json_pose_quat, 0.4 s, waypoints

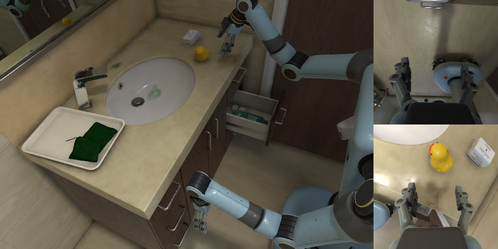R 681 -374 550, 45 0 -90, 53 -81 26, 84. L 476 242 222, -12 0 -99, 0 -100 0, 104. Camera 281 602 1241, 36 -55 -76, -89 -46 -9
{"right": {"position": [0.681, -0.374, 0.550], "rotation": [0.071, 0.925, 0.304, 0.217], "gripper": 0.084}, "left": {"position": [0.476, 0.242, 0.222], "rotation": [0.000, 0.998, 0.000, -0.062], "gripper": 0.104}}

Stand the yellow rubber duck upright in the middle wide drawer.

{"right": {"position": [0.744, -0.341, 0.575], "rotation": [0.019, 0.968, 0.195, 0.157]}, "left": {"rotation": [0.001, 0.998, 0.000, -0.062]}}
